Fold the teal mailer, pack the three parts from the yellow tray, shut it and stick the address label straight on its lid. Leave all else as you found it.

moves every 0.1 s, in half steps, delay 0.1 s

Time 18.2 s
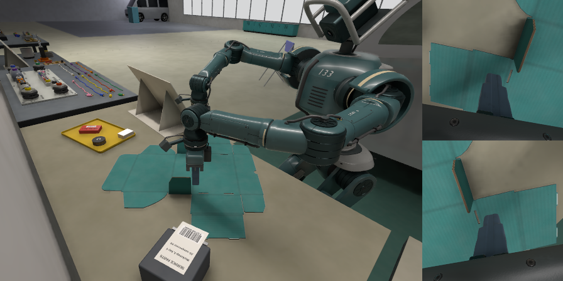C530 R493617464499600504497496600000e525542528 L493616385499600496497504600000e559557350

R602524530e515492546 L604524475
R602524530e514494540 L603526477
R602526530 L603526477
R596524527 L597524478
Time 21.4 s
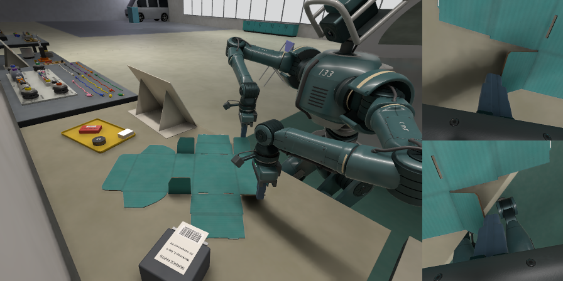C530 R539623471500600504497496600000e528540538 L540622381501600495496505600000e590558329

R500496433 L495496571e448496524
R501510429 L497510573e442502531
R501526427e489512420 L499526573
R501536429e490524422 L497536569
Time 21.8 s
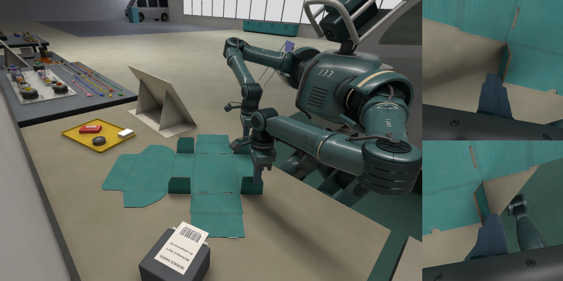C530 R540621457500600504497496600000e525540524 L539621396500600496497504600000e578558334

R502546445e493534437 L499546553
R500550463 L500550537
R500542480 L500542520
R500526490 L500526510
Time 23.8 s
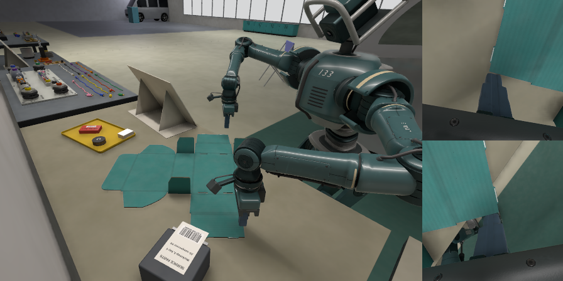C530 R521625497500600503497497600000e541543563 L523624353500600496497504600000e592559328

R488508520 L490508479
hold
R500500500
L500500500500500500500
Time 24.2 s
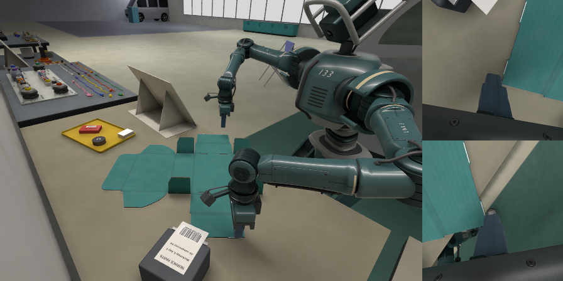C530 R518627502500600503497497600000e544545566 L520626348500600496497504600000e591559328

hold
R500502500 L500502500
R498518502 L497518503
R497534505 L495534505e487504505
R497540503 L495540503
R498536502 L498534502
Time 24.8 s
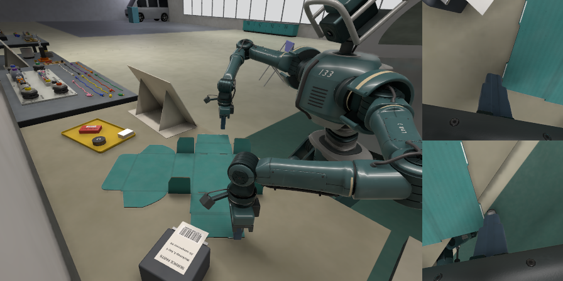C530 R518631503500600503497497600000e543546566 L520630349501600496497504600000e590560329

R500528500 L500528500
R500520500 L500520500
R500510492 L500512508
R499502484 L501506515
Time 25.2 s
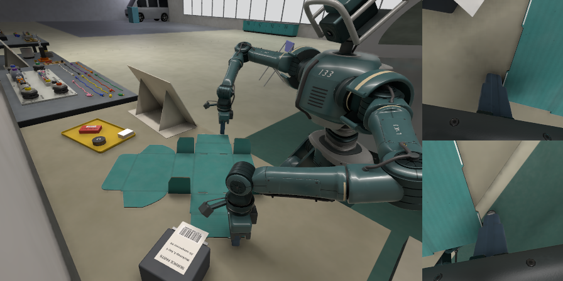C530 R517637503500600503497497600000e542549564 L519636349500600496497504600000e589562329

L501504516
R499496496 L501502515
R500488500 L500494510
R501480496 L500484510
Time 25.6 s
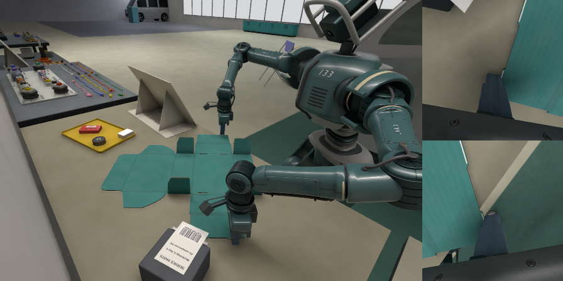C530 R517637501500600504497496600000e540549563 L520636350500600495496505600000e588562329

R501472494 L498472510
R500468490 L499468512
R499464485 L498464518
R500462480 L499462522
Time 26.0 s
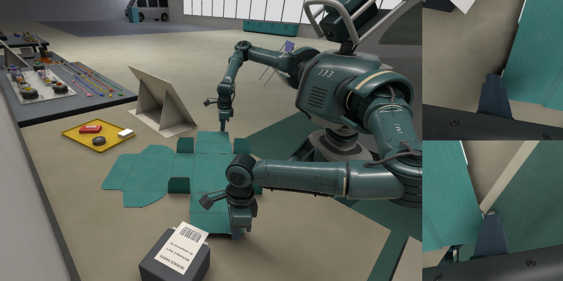C530 R517632501500600504497496600000e541547564 L519631351500600495496505600000e589560329

R500462471490500500500 L498462530510502500500
R501468465482500500500e509488508 L498466536520502500500
R501476459473500500500 L497478542528500502500
R501488455465500499500 L498490549535500501500
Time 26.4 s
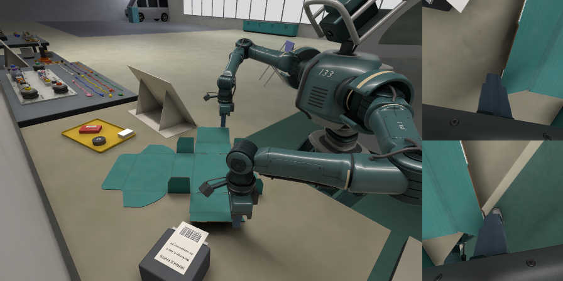C530 R517624496500600499497501600000e542544564 L519623355500600501497499600000e589558329

R502502453462500498500 L497504551539502500500
R501506457465500499500 L498506547536500502500
R500492451477500501500 L498488549524500501500
R501484447 L498478557509500498500
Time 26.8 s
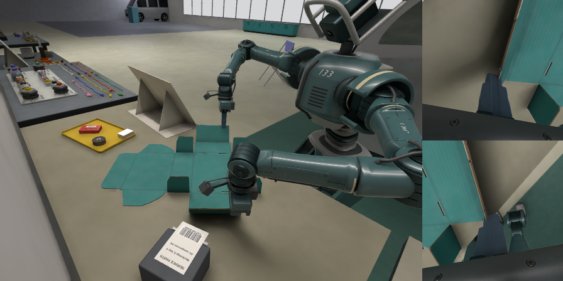C530 R518621488501596473497527596000e546547569 L519621364499597526497474597000e591560328

R501468437506500499500 L497468561492498498500
R501454427514498501500e447454425 L497454573484500499500e456474513
R502454425518500502500 L497456573480500498500
R501462420520500500500 L498464577480500498500
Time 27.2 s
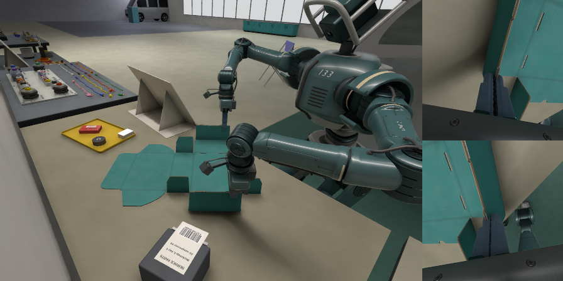C530 R518615476501598479497521598001e538542558 L519614376499598521497479598003e586557330

R501476418518500500500 L498476577480500498500
R500486422514500501500 L496486575482500500500
R500496434510498502500 L496496565487500501500
R500500453508498502500 L497498544492500500500
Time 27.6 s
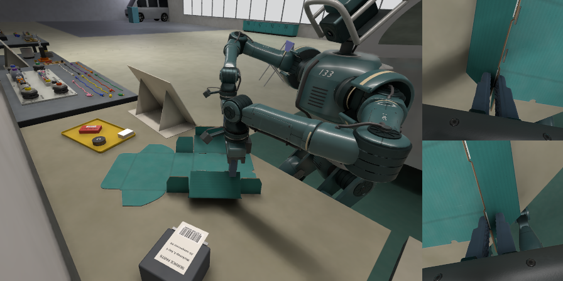C530 R519609461501600497498503600012e528535535 L518608391500600504497496600009e573553338

R499490494506500501500 L497488503494500501500
R498478536502500500500e512480529 L498476463496500501500
R497472569500500500500 L500470433
R498472585 L500470414500498500500
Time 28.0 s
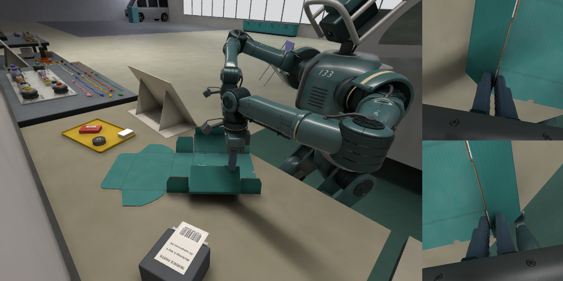C530 R519605460500600504497496600009e528531530 L518605392501600496497504600006e570551340

R497478589 L501476410
R496486577 L505482421502496500500
R486494526 L515492460500484502500
R476504470 L524500501500468502500
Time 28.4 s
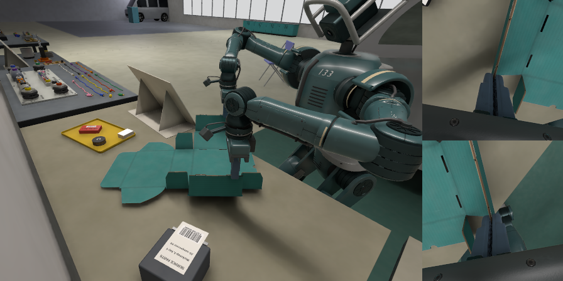C530 R518601477500600503497497600002e535531548 L519600375501600497497503600002e580550333

R465510433 L529506518500462502500e514496493
R459512415 L532506523502460502500e513492495
R465516407498504502500e473508408 L531504525501456504500e512498490
R474522402492504500500e477514415 L531504525503456505500
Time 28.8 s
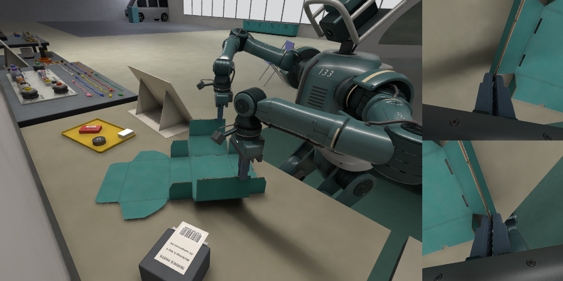C530 R511602466500600504495496600004e529532535 L525601377500600497473503596004e584549331

R483532400485506501500e481524428 L531506527503456503500
R493542400480506500500e484534439 L529508527503456503500
R498558414479506502500 L529508527503458505500
R499572430483506503500 L529508525505458505500
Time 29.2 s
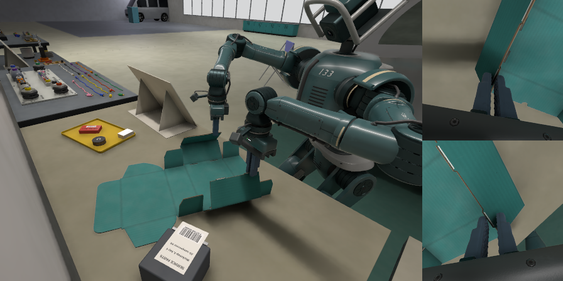C530 R508608445501600498494503600015e525536518 L532602382499600498446502584007e586549330

R499578459 L529506525505456503500
R499576485 L529506525503458503500
R500562498 L531504525502460502500
R500546500 L532506523500460500500
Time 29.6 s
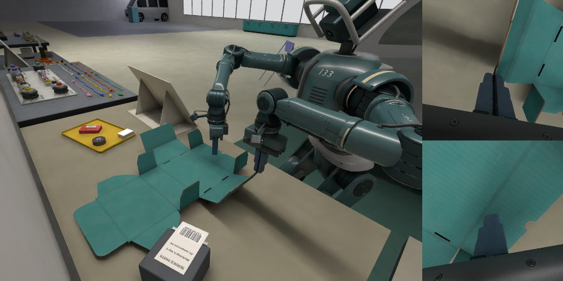C530 R507625435501600491496509600000e523547510 L539603388497600500424497565003e588550329

R500524500 L532508521502460500500
L534510522502458500500
R500500500 L528516520502462502500
R500500502498500500500 L524524520502464500500
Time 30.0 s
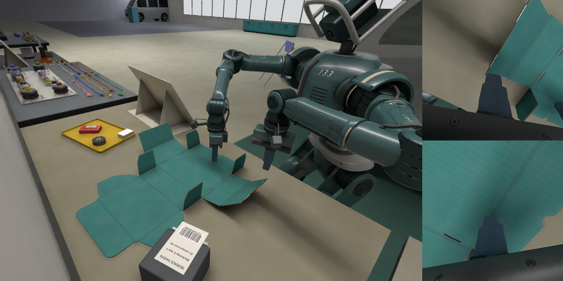C530 R508631435500600490497510599000e523550510 L546605393495600500408496540000e589551329

L520530512502464500500
R500500500 L515534507502464502500e500506502
L511538504502464502500
L508540502502466502500
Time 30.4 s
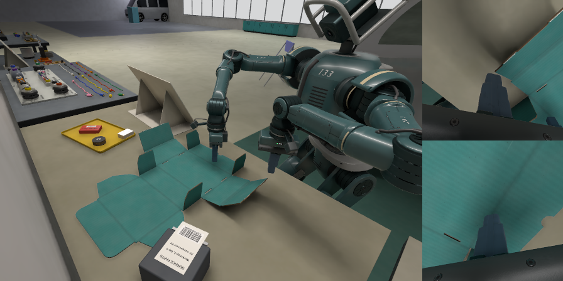C530 R508631435500599489497511599000e523551510 L550611396494600500401494513000e588553329

L508542500502480500500
L506540499500494500500
L504524499
hold
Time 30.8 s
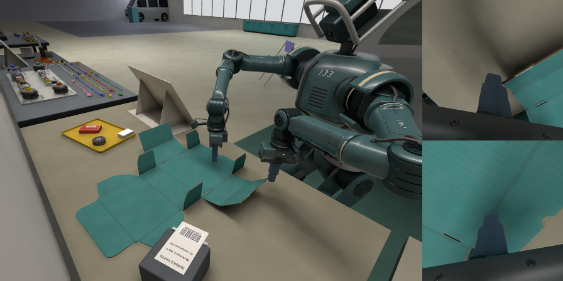C530 R508631435500599489497511599000e523551510 L552620396493600500400493497000e588557329

L500500500
hold
R498500498502498500517 L502500502
R485500493504486501500 L510496508500496500500
R470502485504474501534 L521492515500494500500
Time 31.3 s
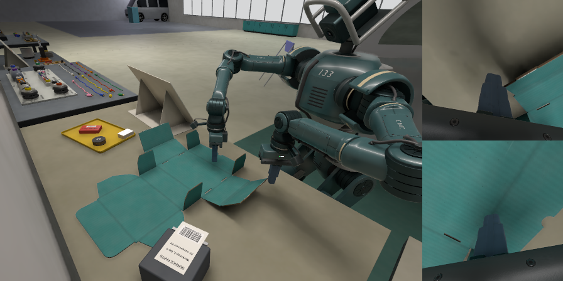C530 R507631435500599490496510599000e523551510 L552621396493600500400493497000e588557329

R465502482506468501500 L522488521500494500500
R465502482506466501533 L517488526500494500500
R465502484505466503500 L508488528500494500500
R465502484507466504532 L500486531500492500500
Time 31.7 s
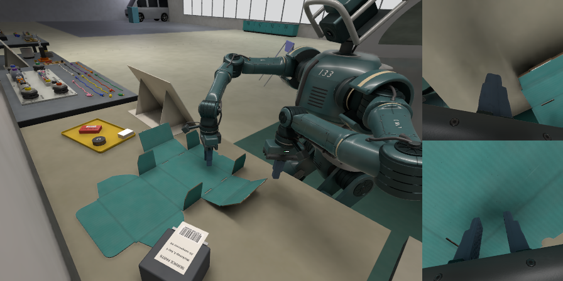C530 R500631431501600494474506596036e523554503 L556619400493600499401493492000e585557330

R463502482508466502500 L493486531500492500500
R463502482506468501525 L489488530500494500500
R466512485503476503500 L487488530500494500500
R470522485502486502500 L487486530500494500500
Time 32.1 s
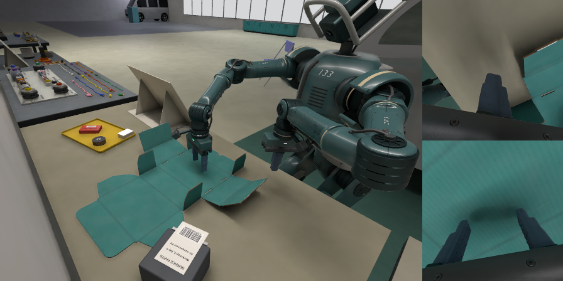C530 R492632427501600499451501587072e526557492 L555616407493600499401493487000e577556335

R480528490502494500500 L487488530500494500500
R491524496 L488490526500494500500e471490522
R501514506500508502500 L494494517e482490517
R509510514500518502500 L499498506
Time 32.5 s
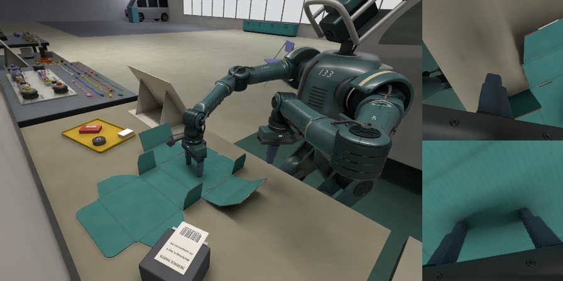C530 R488636425501600500445501583079e528562485 L553613414493600498402493482000e569554341

R516510520502524500500
R524510523502528500500
R527510524502528498500
R527510524502528498500
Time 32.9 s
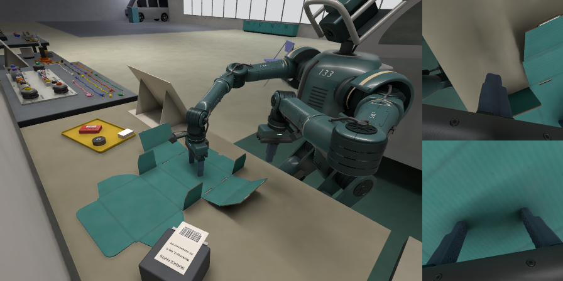C530 R490636428499600499459501591079e526560492 L553613414494600498402493482000e569554341

R530510523502528498500
R530510521502528498500
R533510517502528498500e496486520
R533512517502528498500e496488518
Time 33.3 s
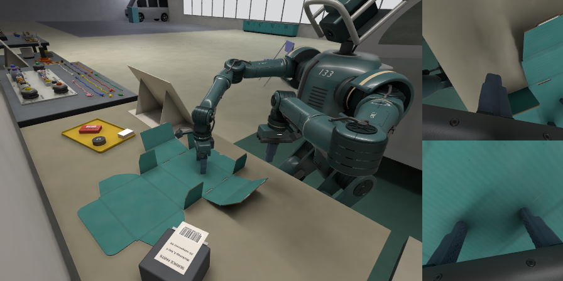C530 R495636432499600499478501598079e524557498 L553613414494600498402493482000e569554341

R534512515501526496500e495490513
R536512514501526496500e497494514
R534512511501526496500
R531512509501520496500
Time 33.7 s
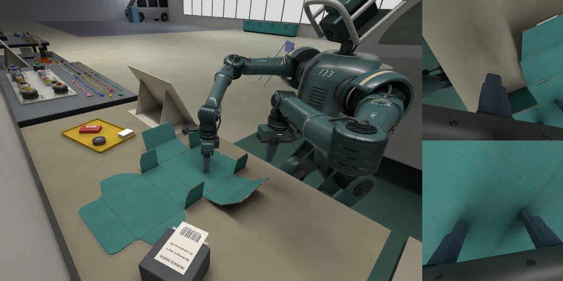C530 R500636434498600499498501600079e524554501 L553613414493600498402493482000e569554341

R523512505501512496500
hold
hold
hold
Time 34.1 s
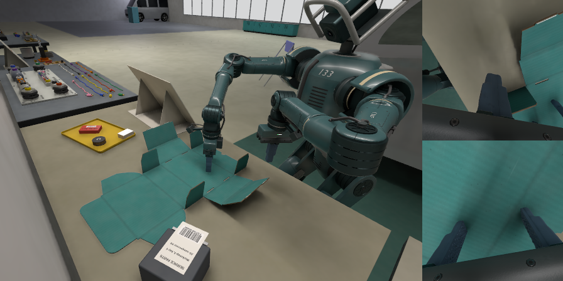C530 R503636435499600500507500600079e523553503 L553613414494600498402493482000e569554341

R501490506
R492470510500496498492
R479466514498484500500
R478482516498472498488
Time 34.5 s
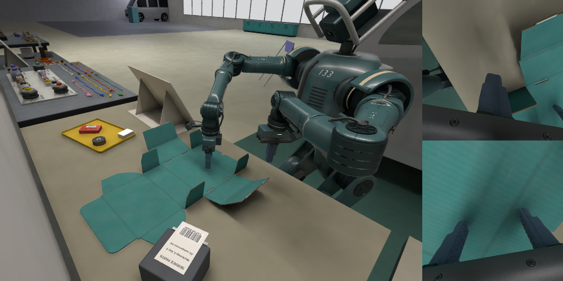C530 R501632437500600500504501600071e523551504 L553613414494600498402493482000e569554341

R473492521498466498500
R468492526498466498492
R465490527496466499500
R465492527496464499492
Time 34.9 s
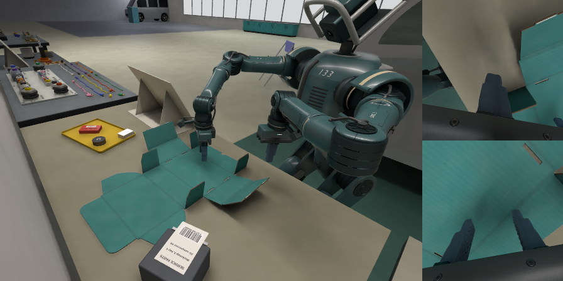C530 R495630442501600498479502598055e523552508 L553613414494600498402493482000e569554341

R465492527498464500500
R465492527498464498492
R468492526498464498500
R468492526498466500492
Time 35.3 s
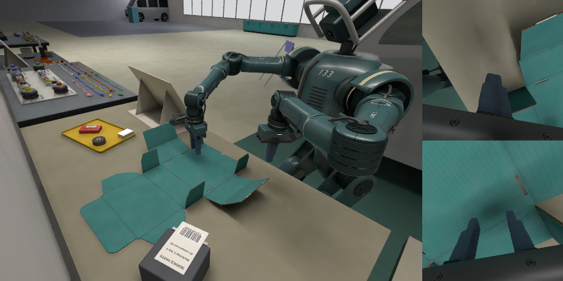C530 R487628448504600496450505587039e523553512 L553613414494600498402493482000e569554341

R470492526498466500500
R474494527498468500494
R480496535498474500500
R485498542498482500500
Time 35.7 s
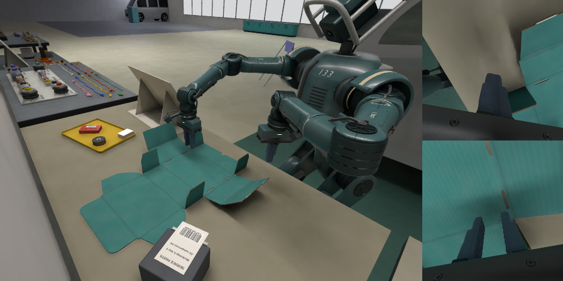C530 R481626453505600495433507574025e523554514 L553613414494600498402493482000e569554341

R493500543500488500500e503534542 Le500500498
R513500546e506538557
R533502548
R534500540
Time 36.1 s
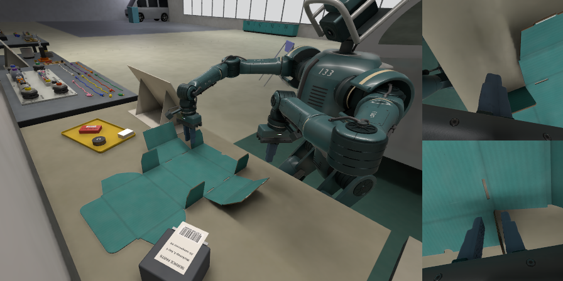C530 R482626463505600495428507569025e523559524 L552613414493600498402493482000e569554341

R529502529
R515500514
hold
hold
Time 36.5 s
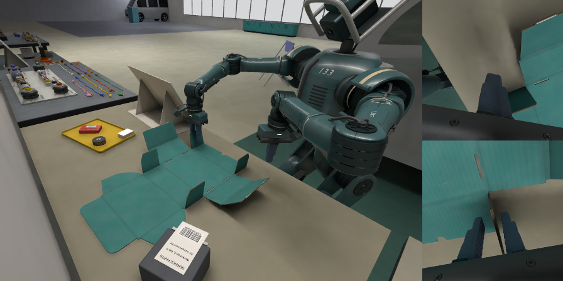C530 R487626469505600495428507569025e525558533 L553613414494600498402493482000e569553341

R500500500500498500487
hold
hold
hold
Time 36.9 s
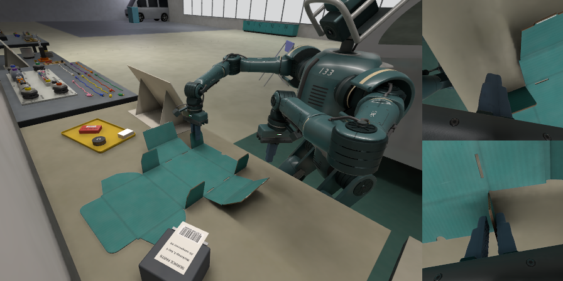C530 R487626469505600495427507568012e525558533 L553613414494600498402493482000e569553341

R500500500500500500487
hold
hold
hold
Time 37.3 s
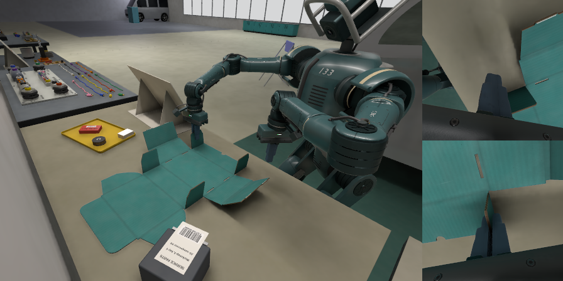C530 R487626469505600495427507568002e525558533 L553613414494600498402493482000e569553341

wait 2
R502500500500502500500
R515498505500508500500
R530498511500516500500
R544498516500522500500
R554498514498524500500
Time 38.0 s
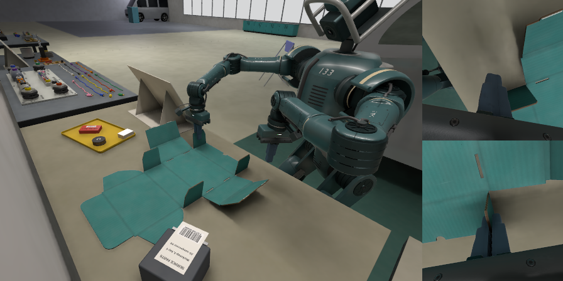C530 R490626470504600495432506573002e526558536 L553613414494600498402493482000e569553341

R559500513498526500500
R561500509500528500500
R562500505500528498500
R563500503500528498500
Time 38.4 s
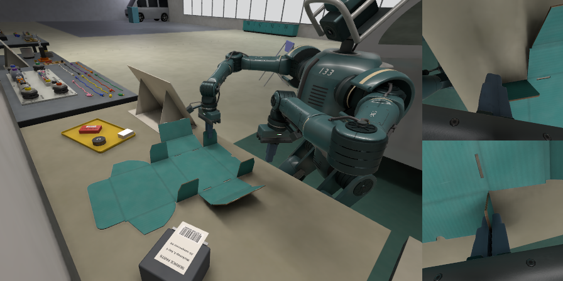C530 R503626473503600494448507585002e529557545 L553613414494600498402493482000e569553341

R563500501500528498500
R562500497500528500500e505492513
R559500494500526500500
R553498491498524500500
